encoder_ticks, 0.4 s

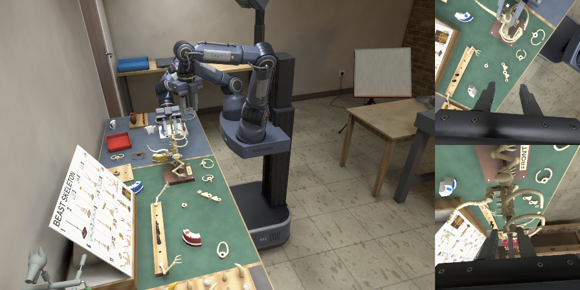R joints -18 59 40 71 -22 44 141, 478 250 236, 0 68 -73, -100 0 0, 31. L joints 53 8 55 74 -28 100 -66, 399 371 392, 0 1 -100, -89 -45 -1, 42. Torso joints 487. Base. Camera 522 1422 849, -18 -84 -51, -97 24 -5
1848,2722,2500,2851,1798,2547,3648,31,2649,2141,2677,2893,1733,3189,1295,42,487,0,0,2048

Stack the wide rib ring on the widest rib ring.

1861,2741,2507,2868,1776,2524,3651,0,2649,2141,2678,2892,1732,3190,1295,42,487,0,0,2048
